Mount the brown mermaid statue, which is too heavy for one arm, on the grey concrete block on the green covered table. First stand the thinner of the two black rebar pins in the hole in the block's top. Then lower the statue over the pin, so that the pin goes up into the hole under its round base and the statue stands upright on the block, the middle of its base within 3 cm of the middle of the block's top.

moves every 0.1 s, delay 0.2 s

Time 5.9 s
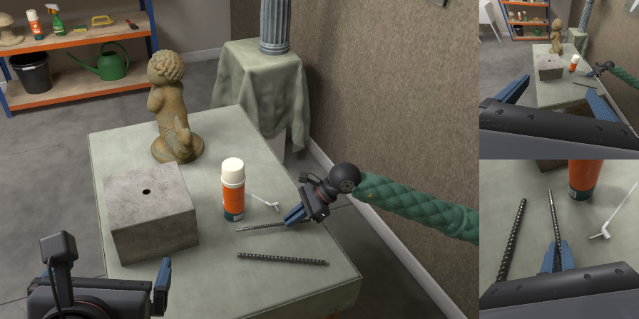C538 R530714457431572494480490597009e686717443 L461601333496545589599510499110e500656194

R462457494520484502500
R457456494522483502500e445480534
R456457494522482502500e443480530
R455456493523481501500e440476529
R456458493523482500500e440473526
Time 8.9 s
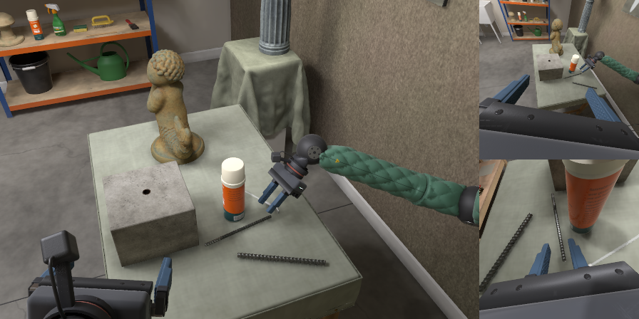C538 R517713466438571465451500587035e670707460 L461601333496545589599510499110e500656194

R499501499
R497505498
R494511496
R492516495e488509491
R492518495
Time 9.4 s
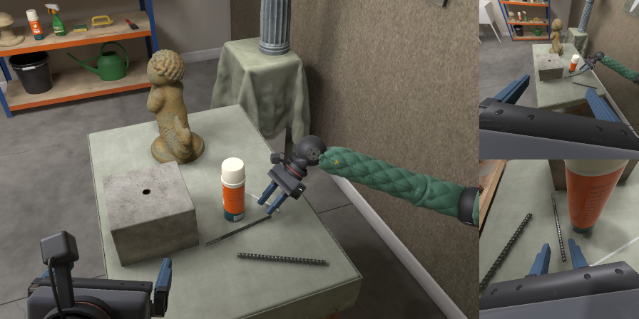C538 R515716465438571465451500587035e669708459 L461601333496545589599510499110e500656194

R492517495
R495512497
R497509498
R499505499
R500502499
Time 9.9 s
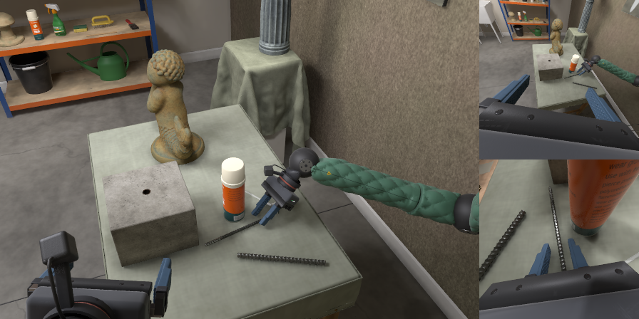C538 R511724463438571465451500587035e666712455 L461601333496545589599510499110e500656194

R501500500
hold
hold
R501500500500500500465
R501501500
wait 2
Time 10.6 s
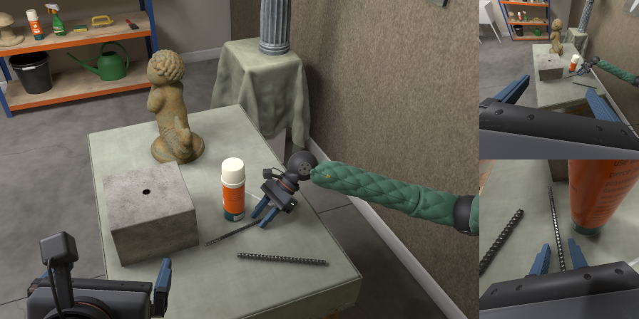C538 R511725463438570465451500587026e666712455 L461601333496545589599510499110e500656194

hold
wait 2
R501496500501500500500
R502490499502499501500
R504478497504498502500e497496504
R505468496505496503500e498494507
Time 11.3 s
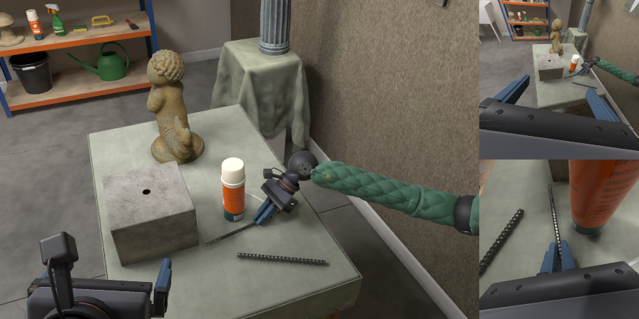C538 R511725463438571466451499587009e666711456 L460601333496545589599510499110e500656194

R506458495507495504500e497490512
R504452493508494505500e495488515
R499449490511492505500e488486518
R493450488514490505500e481484519
R486450485517488506500e471483520
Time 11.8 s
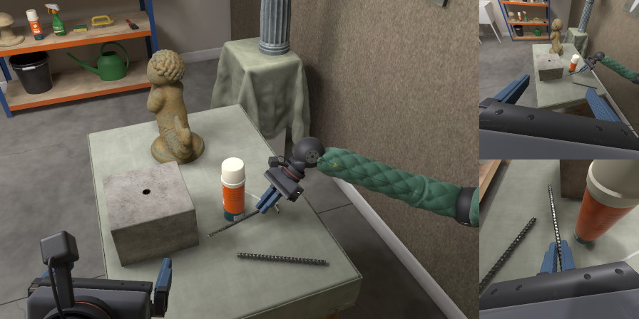C538 R513705460437571469444485581009e666705462 L461601333496545589599511499110e500656194

R480452483520487506500e464482519
R475452481522485506500e457480518
R472452480522485507500e453479516
R470450478524484507500e450478515
R471451479524484507500e449476513
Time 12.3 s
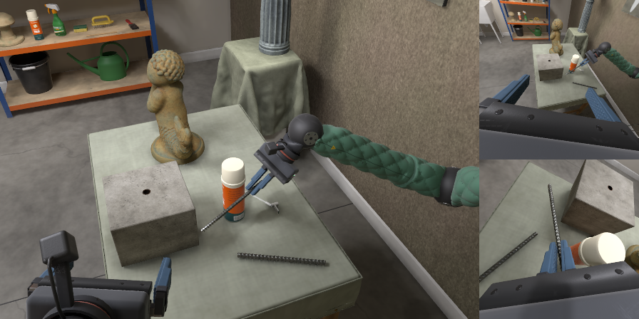C538 R503680451436574480430454554009e648694473 L460601333496545589599510499110e500656194

R471454481523484506500e452475510
R471456483523483506500e452473508
R471462489523483504500e455472507
R470468496524484502500
R470476503524484500500
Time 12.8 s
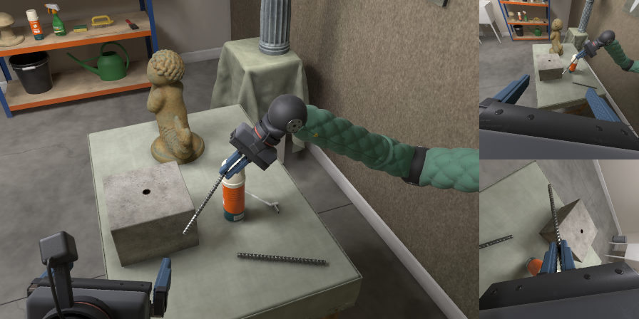C538 R484654441432573495427432500009e623680479 L460601333496545589599510499110e500656194

R470483509524483499500
R471488512523484497500
R471490514523484497500e470474501
R470490515524484497500e471474500
R469490516524484496500e472474499
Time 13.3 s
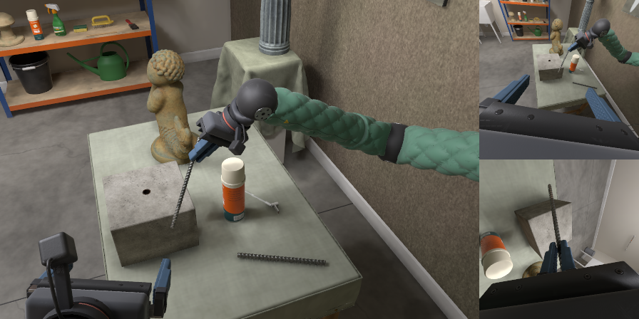C538 R467646445434575508433447449009e606663483 L460601333496545589599510499110e500656194

R469489516524484496500
R469490515524484496500
R470491515523485497500
R472492514519487497500
R474495512515489498500
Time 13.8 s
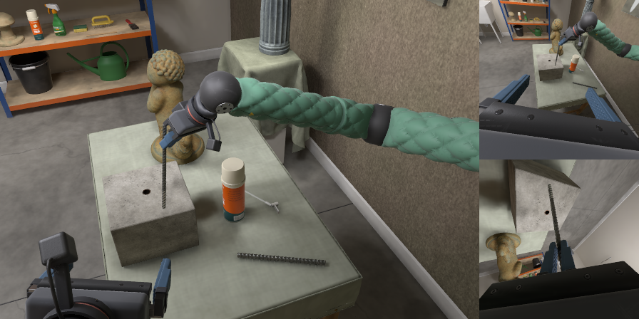C538 R449642453436574522451483415009e594648484 L460601333496545589599510499110e500655194

R477499510511492499500e481494491
R482503508506496500500e483500490
R487503507502498500500e486501491
R492502504
R496501502
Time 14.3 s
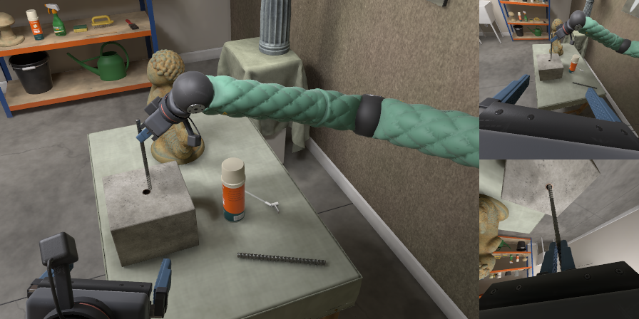C538 R437642458435571527461500408009e587643481 L460601333496545589599510499110e500656194

R499500501
R501499501
hold
hold
hold
R502499501
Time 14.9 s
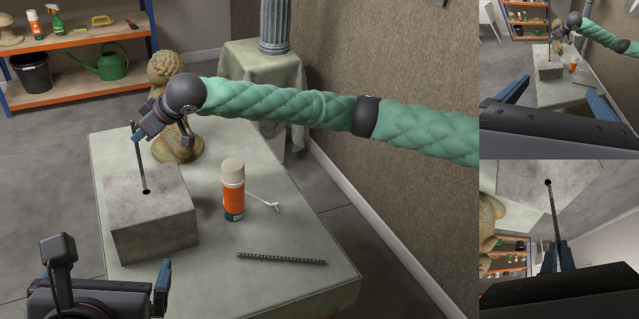C538 R435643459435571526462500407009e586643481 L460601333496545589599510499110e500656194

R502501501
R502505501
R502508501
R502511501
R502515500
R502520500
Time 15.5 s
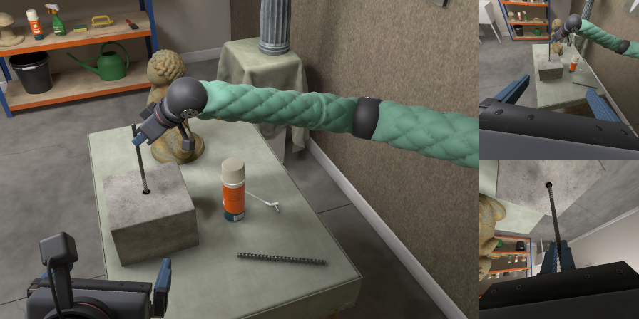C538 R435648459435571526462500408009e587645481 L460601333496545589599510499110e500656194

R502526500501500500500
R501530501e499518492
R501531501
R502533500
R502530500
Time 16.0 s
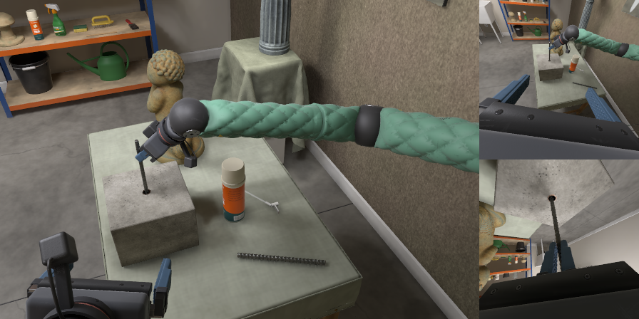C538 R435665459435571527462500408009e590652480 L460601333496545589599510499110e500656194

R502529500
R501526501
R501518501
R502513500
R502507500
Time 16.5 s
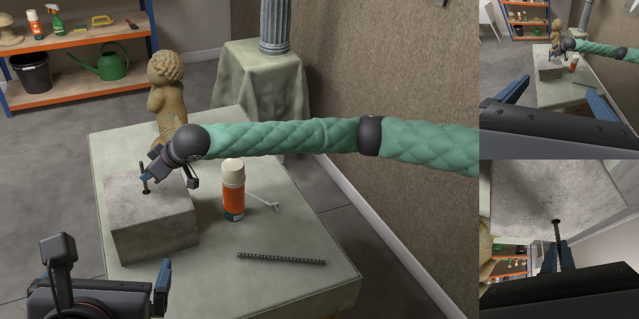C538 R435678459435571527462500408009e592657478 L460601333496545589599510499110e500656194

R502502500
R501499500
hold
hold
R501499501499500500518
hold
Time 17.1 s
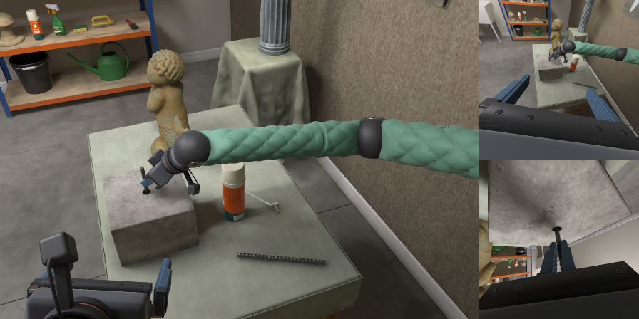C538 R435680459435571527462500408009e592658478 L461601333496545589599510499110e500656194

R502499500
hold
hold
hold
R504492499500500501540e496503496 L502498501500500500470
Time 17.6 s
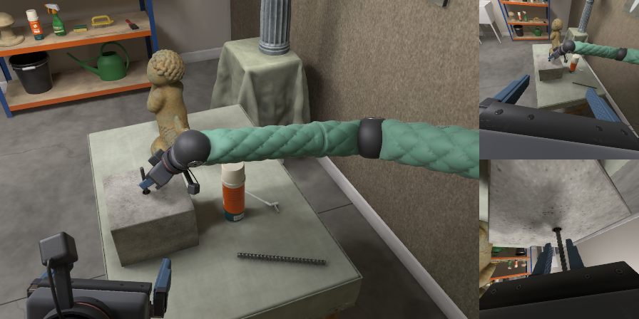C538 R435680459435571527462500408027e592658478 L460601333496545589599510499110e500656194

R508485498500501501540e498501498
R512477499499502501540e500496502 L501500505
R515471502497504502540e503495504 L501502510499499500500
R518469509493507505540e507499505 L500506521498497500500
R519473518488512507540 L498509533498496500500
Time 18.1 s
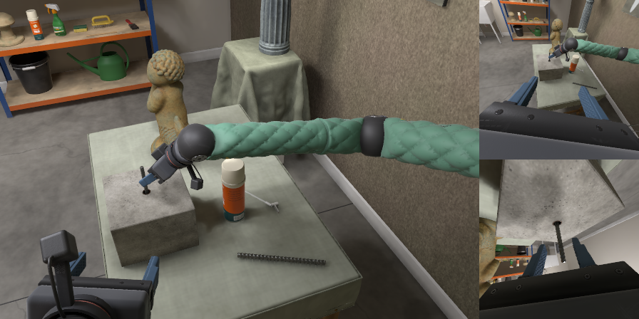C538 R440672459434570527459497409068e595657480 L460602335496545589599510500080e499656195

R516482529484516510521 L497515546497495499500
R512490536481519512500 L496518553497494499500
R511495540479521513500 L496519557497493499500
R512495540478521513500e513521495 L496520559496493498500
R512494540478520514500 L497519559496493498500
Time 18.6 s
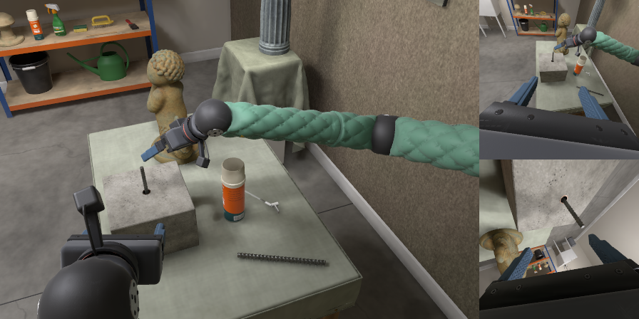C538 R447663477430566527436458436110e605662483 L457612363487551585599508510080e490659215

R512494541478520514500 L497519559496492499500
R512494541478520514500 L496520558496492499500
R511495540477520514500 L496520558497493498500
R511496540476519515500e503520489 L496521559497493498500
R509495539477518515500e500520487 L497520557497493498500e499507560
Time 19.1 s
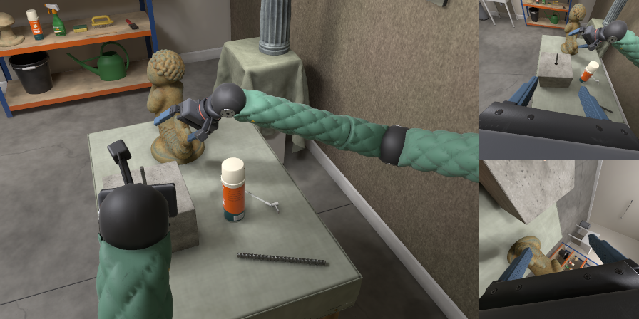C538 R453661499424559528437424487110e614671482 L455624395479557579597506522080e483661245

R508496540476517516500e498520486 L499521558497493498500
R505497538477515517500 L501521556497494498500
R503499538477514518500 L503522555497496498500
R502500538476513519500 L505523555497496498500
R501501538476512520500 L506523555497496498500
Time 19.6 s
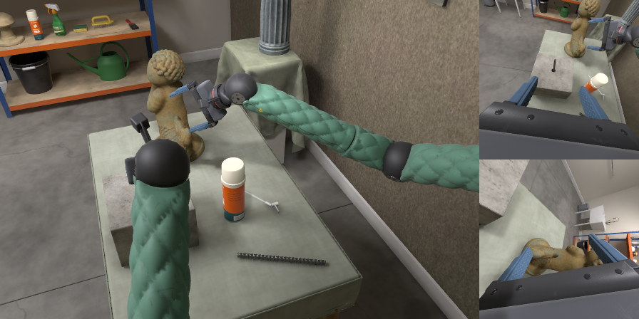C538 R456661522415546527467415541110e616681476 L455636427473563573595503532080e483662275

R500501538477510520500e484515481 L506522554497496498500
R500500537476509520500e480512482 L507522554497497498500
R500500537475508520500e479506485 L507522554497497498500
R501500537474506520500e478500489 L506522553497496498500
R501500537474505519500e476496491 L507522553498496498500
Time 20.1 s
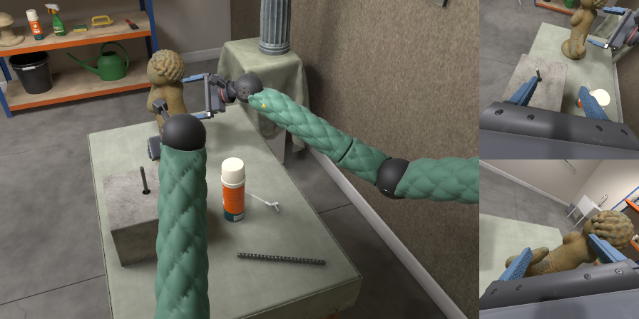C538 R456663543406525525505440580110e611689468 L458649458472569566593502537080e489660303

R501500537474503519500e472492493 L507523553498497498500
R500500535474502518500e469487494 L506521552497497498500
R501500531477501516500e470484495 L506518545497497498500
R501499524481501513500e471483496 L506515536498497499500
R502497517486501509500 L503510524
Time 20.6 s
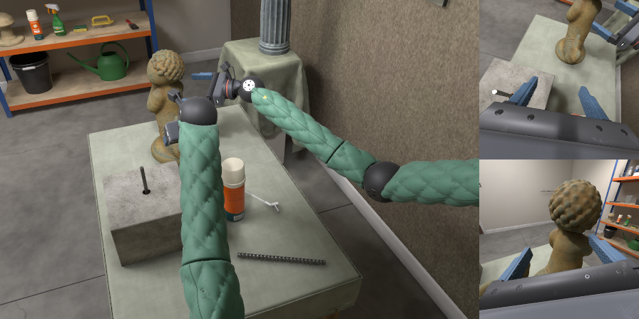C538 R456665563402505522521487597110e601686464 L461662486471574561590501543080e499655330

R501496509492500506500 L502505514500499499500
R501497503497500503500 L501501505
hold
hold
hold
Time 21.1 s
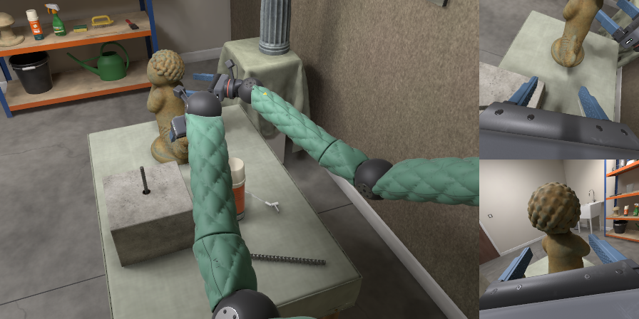C538 R456665567402500522522500598110e596684463 L462664492470574560590500544080e503652338

hold
R502497499
R502496498
R502495497 L501497497
L501496497
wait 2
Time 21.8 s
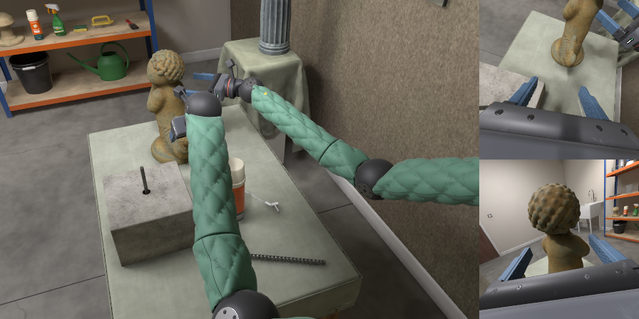C538 R456664567402500522522500598110e596684464 L462664492470574560590500544080e503652337

hold
R496498499500502500500
R489498499500504500500
R479498500500505500500
R471497503500506500500
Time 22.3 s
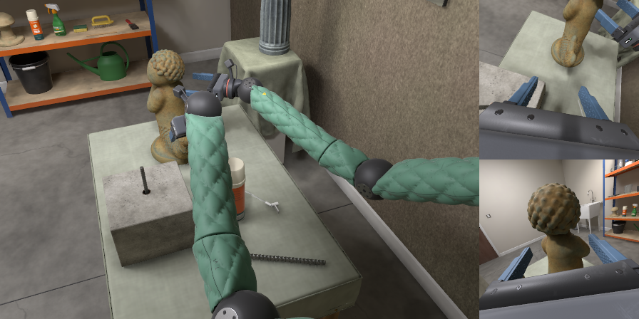C538 R453665567403500524524500597110e594683463 L462664492470574560590500544080e503652337

R467497506500505500500 L500498498
R468496508
R474496506
R482496503 L502498499
R491496500
